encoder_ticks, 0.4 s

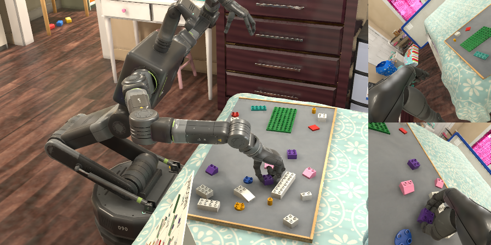R joints 123 64 -98 72 111 -58 -31, 671 -413 35, 0 0 -100, 83 56 0, 26, tips 15 27 124, 24 67 125, 6 67 124, -10 40 64, -22 39 58. L joints 159 81 -75 126 105 -107 48, 385 330 261, 0 0 -100, -100 0 0, 96, tips 15 12 123, 21 -106 124, 4 -106 125, -13 -107 122, -28 -104 102. Torso joints 50. Base. Camera 906 -1732 1000, -32 81 -49, 94 34 -5
3445,2771,934,2869,3316,1389,1698,26,15,27,124,24,67,125,6,67,124,-10,40,64,-22,39,58,3858,2974,1196,3487,3243,826,2590,96,15,12,123,21,-106,124,4,-106,125,-13,-107,122,-28,-104,102,50,0,0,2048

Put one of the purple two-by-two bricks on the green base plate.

3499,2749,927,2991,3218,1394,1912,11,20,66,105,21,45,117,5,47,115,-10,40,59,-20,40,55,3858,2974,1196,3487,3244,825,2590,96,15,12,123,21,-106,124,4,-106,125,-13,-107,122,-28,-104,102,50,0,0,2048
